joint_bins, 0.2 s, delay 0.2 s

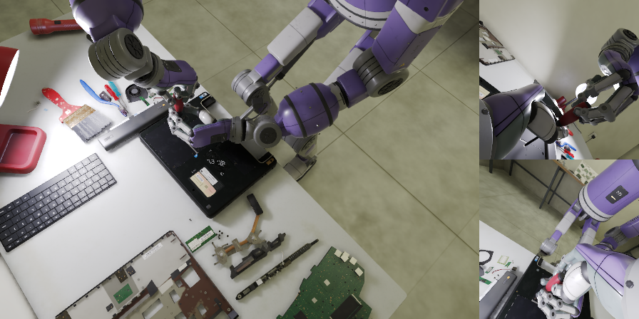R joints 110 28 -97 90 107 -88 -117, 417 -79 157, 3 3 -100, -100 7 -3, 12, tips 16 35 123, 24 63 125, 6 61 124, -10 38 58. L joints 22 -1 -18 83 128 -31 -52, 423 -83 107, 21 -98 -2, -98 -21 -5, 10, tips 16 -30 125, 21 -54 126, 4 -55 125, -9 -35 99. Torso joints 233. Base. Camera 655 340 788, -35 -30 -89, -76 65 8

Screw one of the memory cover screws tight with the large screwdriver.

122 156 129 157 116 184 205 0 128 128 128 128 128 128 128 128 128 128 128 128 128 128 128 128 128 128 128 26 128 128 128 128 128 128 128 128 128 128 128 128 128 128 128 128
